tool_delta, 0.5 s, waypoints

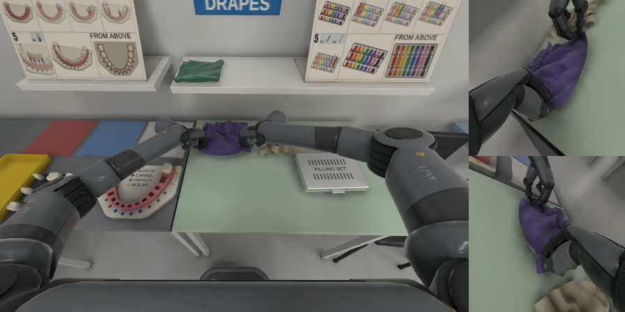R 56 611 534, 0 100 0, -78 0 63, 0, tips 17 40 122, 24 56 124, 6 55 123, -14 43 56. L -158 628 547, 5 100 4, -67 7 -74, 0, tips 17 -41 120, 24 -58 123, 6 -57 122, -14 -42 57. Base. Head 0 52. Camera 1422, 0 79 62, 100 0 0

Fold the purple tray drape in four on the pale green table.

R499501501500500500500t501510497i500495498m500496498r500500500 L499500503500500500500t501494498i500505499m500503500r500500500 B500500500
